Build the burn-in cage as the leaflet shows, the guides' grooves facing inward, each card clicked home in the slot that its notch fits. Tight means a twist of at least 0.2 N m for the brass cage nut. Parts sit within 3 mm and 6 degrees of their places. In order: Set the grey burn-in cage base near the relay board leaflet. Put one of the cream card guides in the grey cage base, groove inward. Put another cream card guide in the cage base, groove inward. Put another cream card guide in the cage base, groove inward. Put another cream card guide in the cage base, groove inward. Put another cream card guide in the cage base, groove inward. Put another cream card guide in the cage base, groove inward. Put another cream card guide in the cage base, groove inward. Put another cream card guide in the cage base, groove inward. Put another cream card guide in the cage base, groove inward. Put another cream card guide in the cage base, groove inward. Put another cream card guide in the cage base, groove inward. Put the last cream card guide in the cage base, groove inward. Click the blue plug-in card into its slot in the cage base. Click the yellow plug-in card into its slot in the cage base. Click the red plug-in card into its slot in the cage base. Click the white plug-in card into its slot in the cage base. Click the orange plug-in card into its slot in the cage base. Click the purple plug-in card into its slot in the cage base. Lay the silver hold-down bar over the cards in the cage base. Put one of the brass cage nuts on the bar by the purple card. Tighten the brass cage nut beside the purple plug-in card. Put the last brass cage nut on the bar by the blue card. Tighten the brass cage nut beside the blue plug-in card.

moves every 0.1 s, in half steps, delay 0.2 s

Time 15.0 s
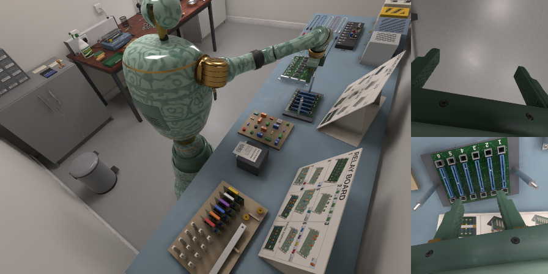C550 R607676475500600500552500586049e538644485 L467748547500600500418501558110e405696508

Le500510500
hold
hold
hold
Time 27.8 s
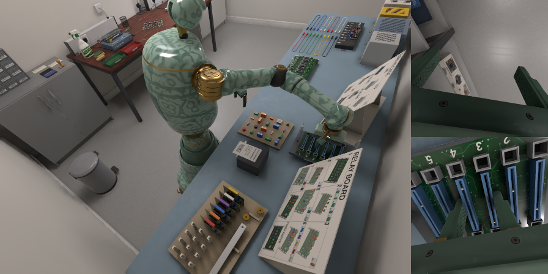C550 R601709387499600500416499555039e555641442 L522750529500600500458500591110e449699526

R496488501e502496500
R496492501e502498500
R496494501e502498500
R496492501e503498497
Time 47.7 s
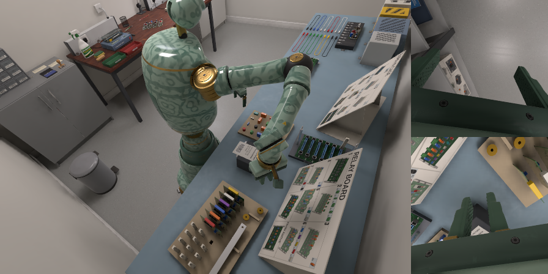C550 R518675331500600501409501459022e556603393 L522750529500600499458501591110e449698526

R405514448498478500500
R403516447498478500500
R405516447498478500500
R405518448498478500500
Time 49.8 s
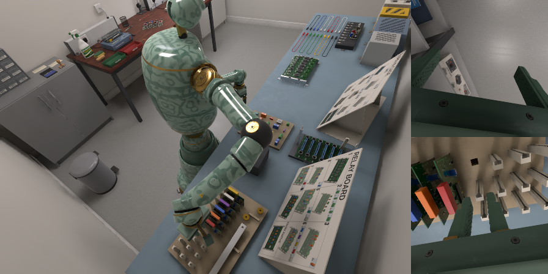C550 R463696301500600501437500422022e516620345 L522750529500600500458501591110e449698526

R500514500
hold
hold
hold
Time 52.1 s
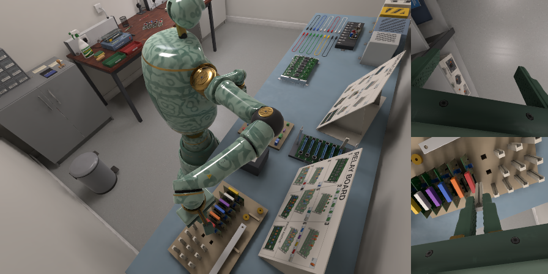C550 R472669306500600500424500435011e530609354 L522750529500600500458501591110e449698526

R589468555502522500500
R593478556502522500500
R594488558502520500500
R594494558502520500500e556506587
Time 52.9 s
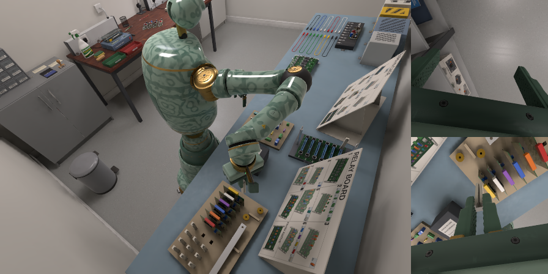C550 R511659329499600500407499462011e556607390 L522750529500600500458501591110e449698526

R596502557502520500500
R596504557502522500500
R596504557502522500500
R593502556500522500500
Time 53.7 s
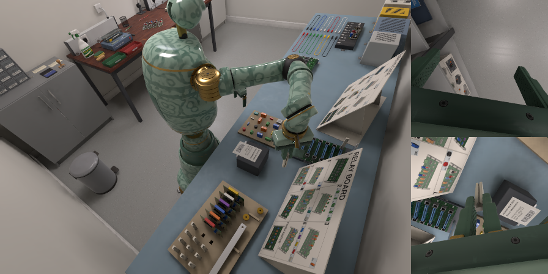C550 R551660353500600499400500492011e561620425 L522750529500600500458501591110e449699526

R595506555501522498500e491542539
R595506555500520498500
R596506557500520500500e492522527
R594506558501522498500e492514520
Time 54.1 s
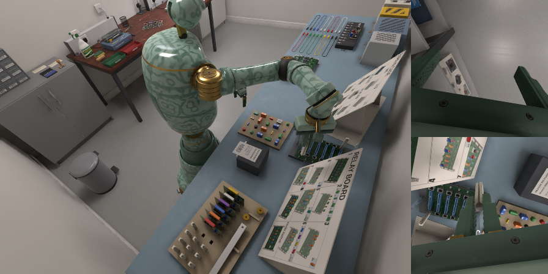C550 R571661365500600500400500508011e560629434 L522750529500600500458501591110e449699526

R593508556501522498500e495510514
R595508555500520498500e497508507
R595510555500520498500e501504498
R595514555501522498500e503510487
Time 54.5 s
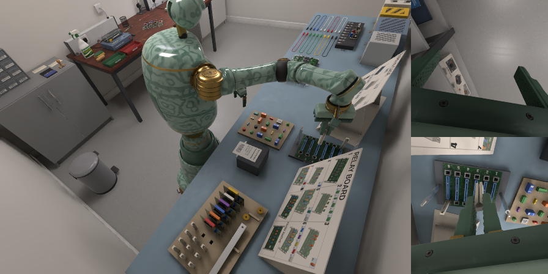C550 R591663377499600500403499524011e558631437 L522750529500600500458501591110e449699526

R593522554501522498500e505512478
R586534549501522498500e505520470
R560560535500522498500
R529586518500520498500
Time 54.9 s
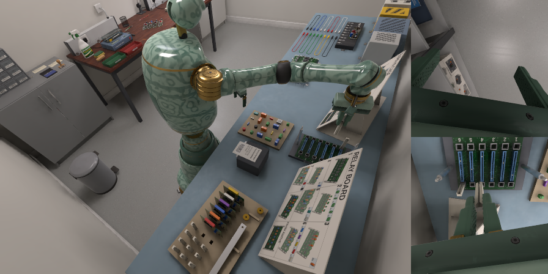C550 R611667388499600500408499538011e559634433 L522750529500600500458501591110e449699526

R509592504501518498500
R502580500501516498500
R500560500500510498500
R500540500500506500500
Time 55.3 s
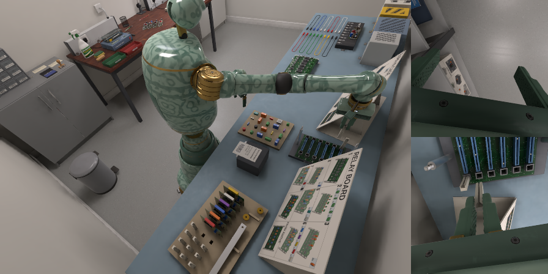C550 R617684392500600500414500551011e557647429 L522750529500600500458501591110e449699526

R500518500
hold
hold
hold
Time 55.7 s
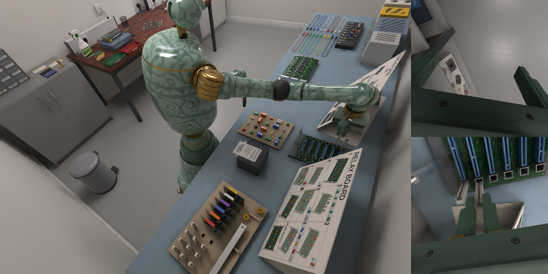C550 R617692392500600500416500555011e556650428 L522750529500600500458501591110e449699526

hold
R498502499
R498506499
R500508498
R500508498
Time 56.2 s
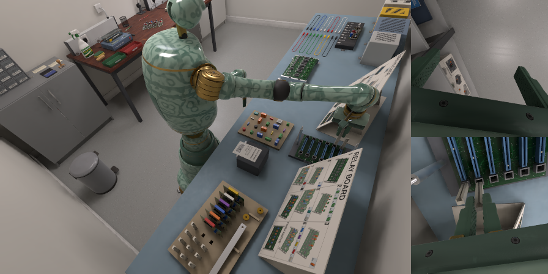C550 R617693392500600500416500555011e556650428 L522750529500600500458501591110e449699526

R498508499
R498508500
R500510500
R500510500
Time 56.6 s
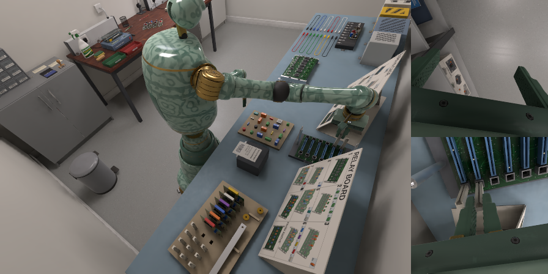C550 R617695391500600500416500555011e555651428 L522750529500600500458501591110e449699526

R498510500
R498510500
R500510500
R500510500
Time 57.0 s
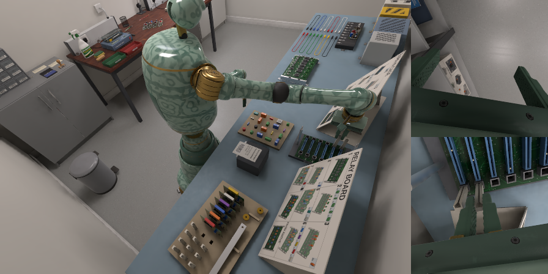C550 R617697391500600500416500555011e555652428 L522750529500600500458501591110e449699526

R500508500
hold
hold
R498500500500500500511
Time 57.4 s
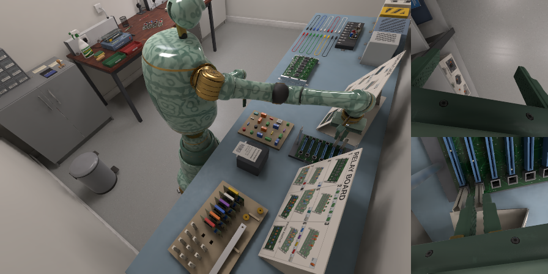C550 R617698391500600500416500555011e555653427 L522750529500600500458501591110e449699526

hold
hold
hold
R500488498
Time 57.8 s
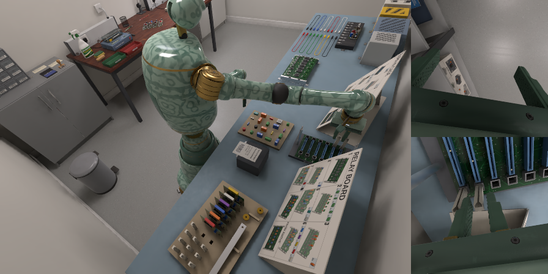C550 R617698391500600499416500555022e555653427 L522750529500600500458501591110e449699526

R500466498
R500438500500496500500
R498416500500490500500
R498402500500484500500
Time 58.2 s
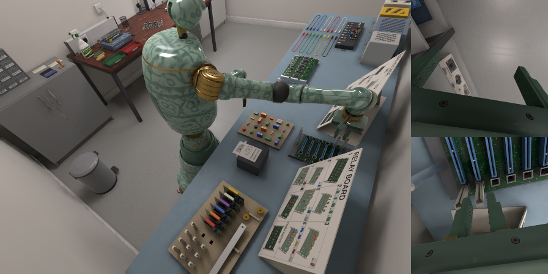C550 R617692391500600500416500554022e556650428 L522750529500600500458501591110e449699526

R498394500500480500500
R479408489500478500500
R446438470500478500500
R418468456500478500500
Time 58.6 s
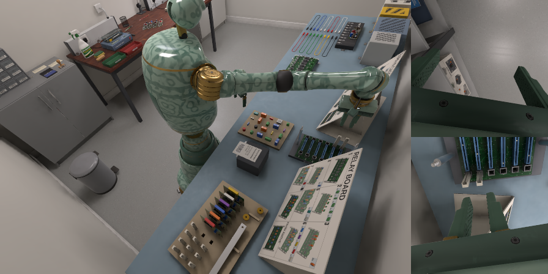C550 R616671390500600500409500542022e559636432 L522750529500600500458501591110e449699526

R404488451499476502500
R400500450499478502500
R402504449499478502500
R401506447499478502500
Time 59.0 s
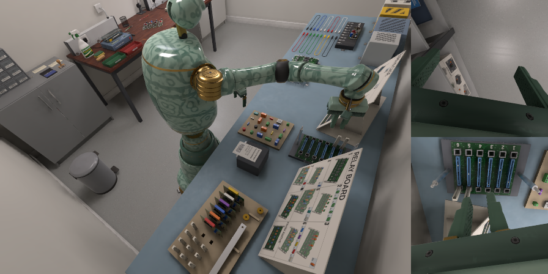C550 R594667380501600500403501524022e558631439 L522750529500600500458501591110e449699526

R401508447500478502500
R399510448500478502500
R401510447499478502500
R401510447498478500500
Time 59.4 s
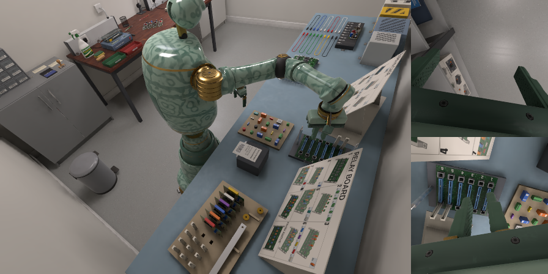C550 R576668370501600501400501510022e558627439 L522750529500600500458501591110e449699526

R403510447498478500500
R401512447499478502500
R401512447499478502500
R403512447498478500500
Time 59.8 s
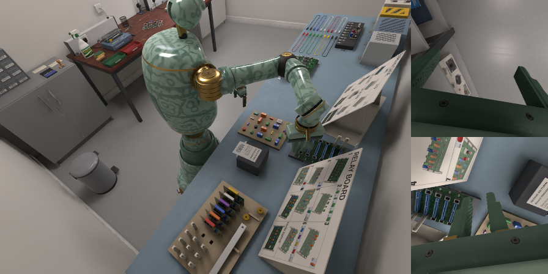C550 R553671358500600501400500491022e560622432 L522750529500600500458501591110e449699526

R401512446498478500500
R401512447499478502500
R401512447499478502500
R403514447498478500500
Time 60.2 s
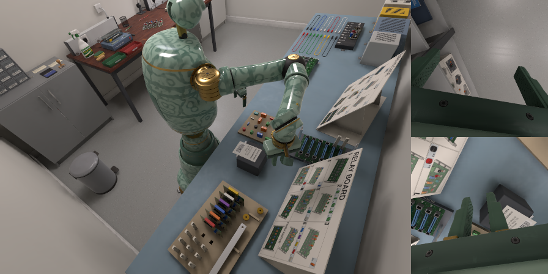C550 R535673349500600501403501476022e562617416 L522750529500600499458501591110e449699526

R403514447498478500500
R401512447498478500500
R401512447498478500500
R403514447499478502500e461502398
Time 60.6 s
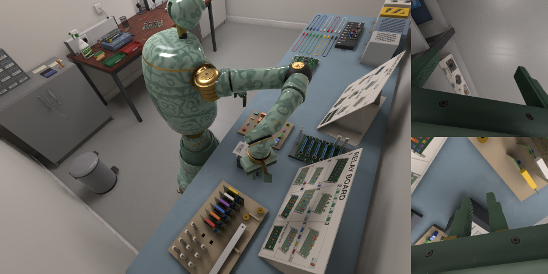C550 R515676338501600501408501460022e558612395 L522750529500600499458501591110e449699526

R403516447499478502500
R403516447498478500500
R401516447498478500500
R401516447499478502500
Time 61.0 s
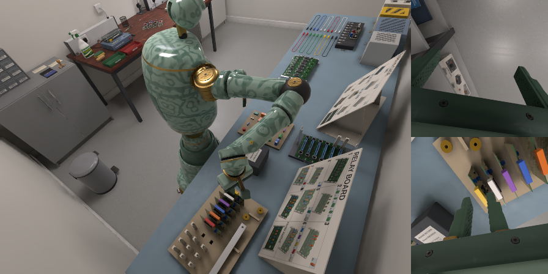C550 R492680326501600501417501444022e549612373 L522750529500600499458501591110e449699526

R403518447499478502500
R403520447498478500500
R404524449498478500500
R410526451498480500500
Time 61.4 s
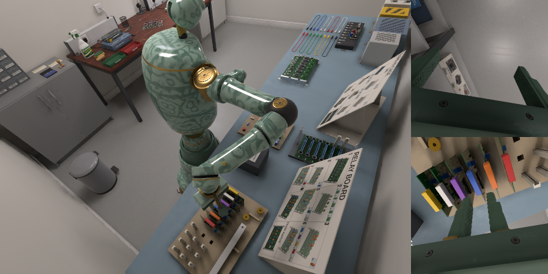C550 R474684317500600502426501433022e533615355 L522750529500600499458501591110e449699526

R424528456496482501500
R443526468496488501500
R464524480498494500500
R483518488499496502500
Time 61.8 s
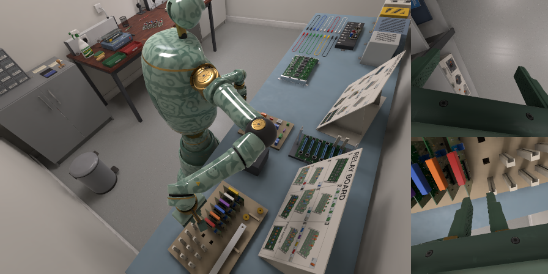C550 R457691309500600501436501423022e518621346 L522750529500600500458501591110e449699526

hold
R498500499498500500500
hold
hold
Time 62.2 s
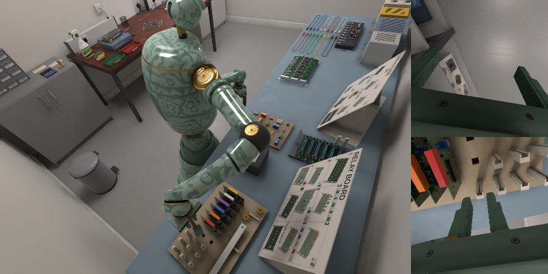C550 R456693308500600501437501422022e516622344 L522750529500600500458501591110e449699526

R498512499
R498526499500502500500
R498534500
R500532500
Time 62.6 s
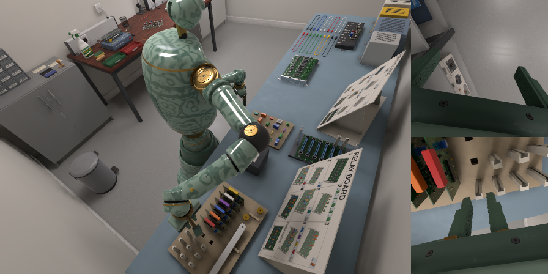C550 R455695307500600501436500423022e515622344 L522750529500600500458501591110e449699526

R500524500
R500514500
R500506500
hold
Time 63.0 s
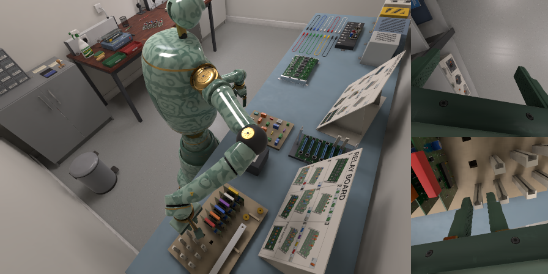C550 R455701307500600501436500423022e514623344 L522750529500600500458501591110e449699526

hold
R500500500498500500486
hold
R500500500500500500500
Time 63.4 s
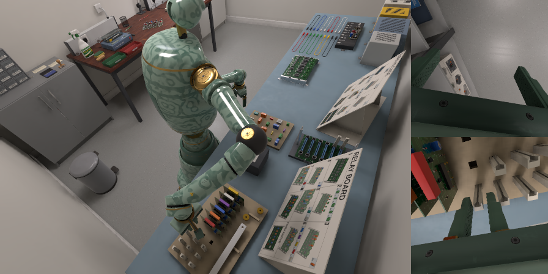C550 R455701307500600500436500423011e514623344 L522750529500600500458501591110e449699526

R498500500500500500495
R498496500
R498478500500500500500
R500454500500502500500
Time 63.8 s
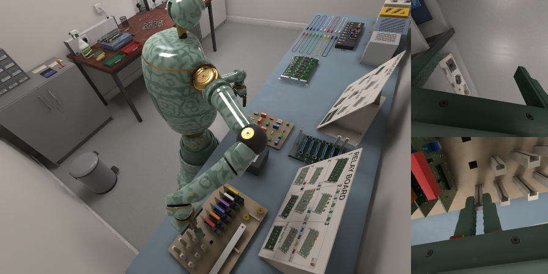C550 R455700307500600500436500423011e514623344 L522750529500600500458501591110e449699526

R507424504500508500500
R516402508500516500500
R536400520500520500500
R557412532500522498500
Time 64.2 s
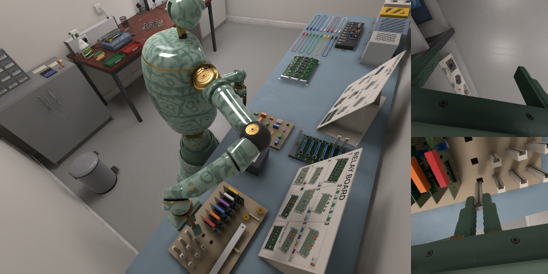C550 R458683309499600500430499428011e519620346 L522750529500600500458501591110e449699526

R574430544501524498500
R586448551502524500500
R593464554502524500500e582484569
R598476557502524500500e576494578
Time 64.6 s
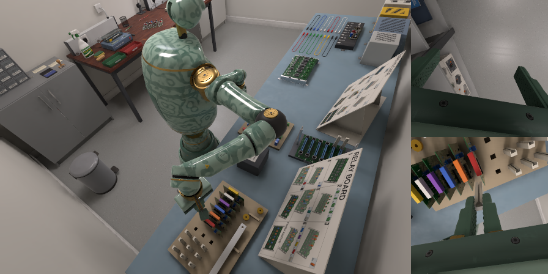C550 R471671317499600499420499440011e533615355 L522750529500600500458501591110e449699526

R598486557502524500500e574502585
R600494558501524498500
R600498558501524498500
R600502558502524500500
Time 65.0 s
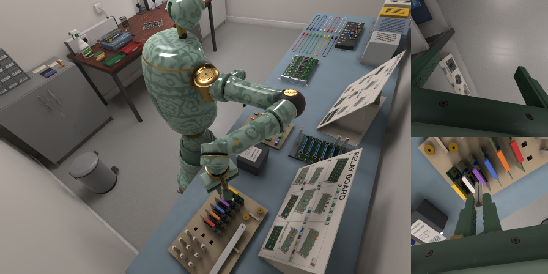C550 R495667330500600499410499457011e549615374 L522750529500600500458501591110e449699526

R598504559502524500500
R600504558501524498500
R600504558501524498500e525534607
R598504559502524500500e517540605
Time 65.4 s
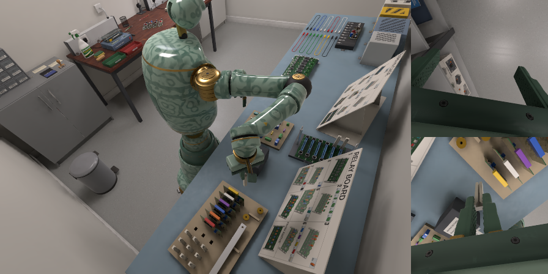C550 R516668342500600499404500473011e560619397 L522750529500600500458501591110e449699526

R598504559502524500500e508538601
R600504556501524498500e500536597
R600504556501524498500e492536588
R600506558502522500500e488538579
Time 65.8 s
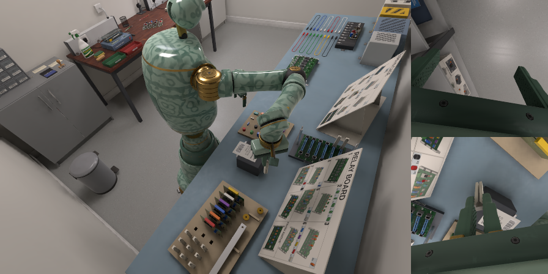C550 R537669354500600499400500490011e562628418 L522750529500600500458501591110e449699526

R600506558502522500500
R600506558501524498500
R600506558501524498500
R598506557502524500500e482522545
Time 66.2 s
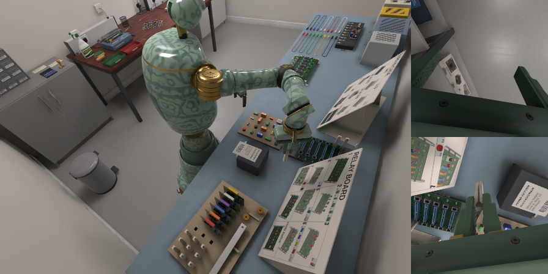C550 R558670366500600500400500508011e559636434 L522750529500600500458501591110e449699526

R600508556502524500500e485508539
R600508558500524498500e487504532
R600510558500524498500e491506523
R600510556500524498500e495506512
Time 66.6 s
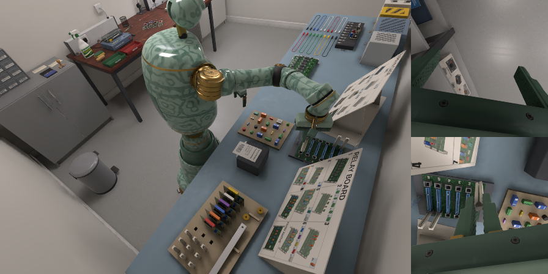C550 R579672378499600499403499525011e555639442 L522750529500600500458501591110e449698526

R600514556501524498500e498510500
R598518557501524498500e500512492
R597526555501524498500e502518481
R590536550500522498500
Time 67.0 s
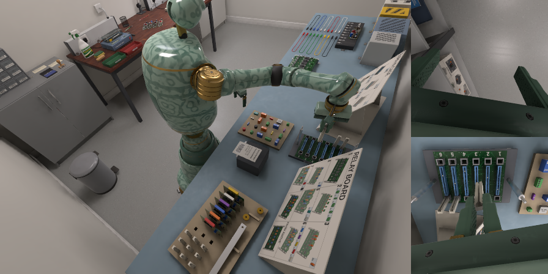C550 R601675390499600500409500541011e555641443 L522750529500600500458501591110e449699526

R557556534500520498500
R522570515501518498500
R505562503501512498500
R500542500502506500500
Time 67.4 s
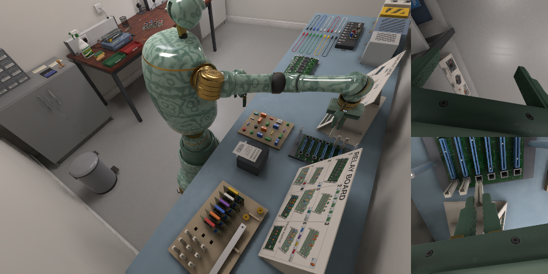C550 R611686396499600499415500553011e554650437 L522750529500600500458501591110e449699526

R500520500
hold
R498500499
hold
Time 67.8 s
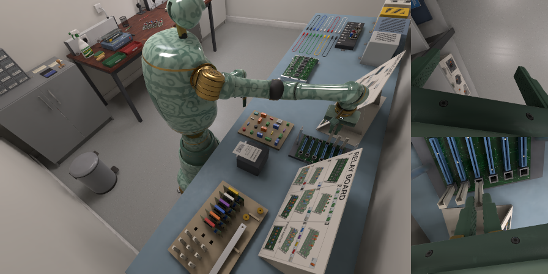C550 R611692396500600500416500555011e553654435 L522750529500600500458501591110e449699526

hold
R500502500
R500506500
R500510500499502502500
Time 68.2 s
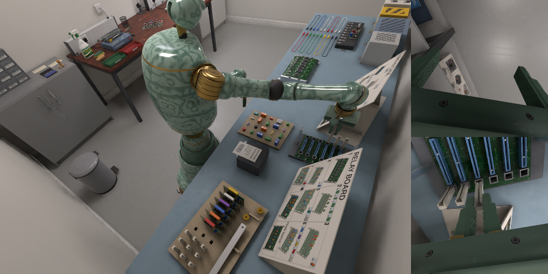C550 R611692395500600500416500555011e552654435 L522750529500600500458501591110e449698526

R500510500
R500510500500500500500
R500508500
R500508498
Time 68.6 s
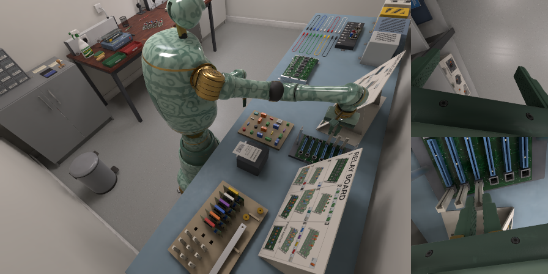C550 R611694396499600499417499556011e552656434 L522750529500600500458501591110e449699526

R498510499
R498512500
R498510500
R498508500
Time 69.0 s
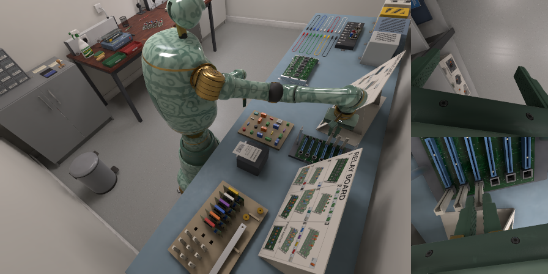C550 R611697396499600500417499555011e552657434 L522750529500600500458501591110e449699526

R500508498
R500506498
hold
hold
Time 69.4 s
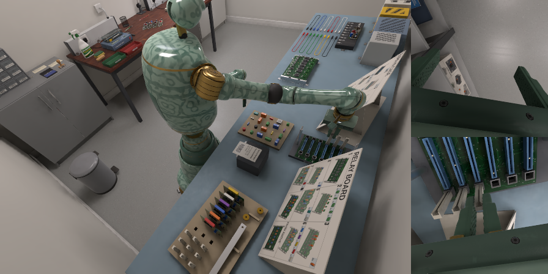C550 R611698395499600500417499555011e551658433 L522750529500600500458501591110e449698526

R498500500500500500511
hold
hold
hold
R500486500
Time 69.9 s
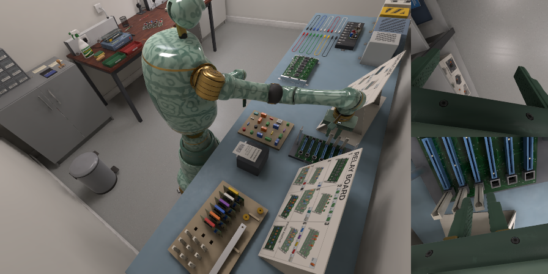C550 R611698395499600500417499555022e551658433 L522750529500600500458501591110e449699526

R500464500
R498438500500496500500
R498414500500488500500
R495400495500482500500
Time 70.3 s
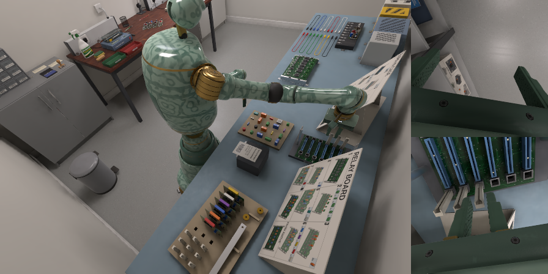C550 R611691396499600500416499554022e553654435 L522750529500600500458501591110e449699526

R485398489500478500500
R465418473498478500500
R437452451498476500500
R415482438500476500500
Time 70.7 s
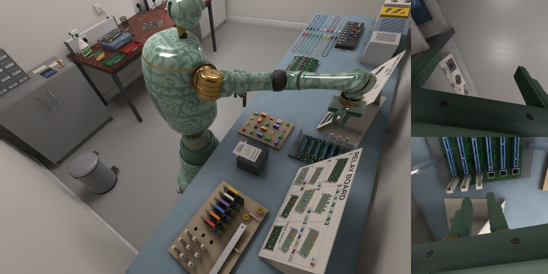C550 R607671393500600499409500541022e556638440 L522750529500600500458501591110e449698526

R408496433500476502500
R405500430499476502500
R405504430498476500500
R408506432498478500500
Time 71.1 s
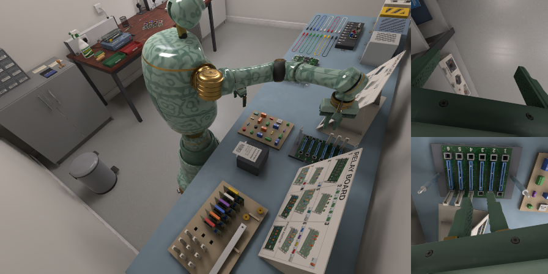C550 R592669381500600500404500526022e557632442 L522750529500600500458501591110e449699526

R408508432499478502500
R407510430499476502500
R407508430500476500500
R407508430500478500500
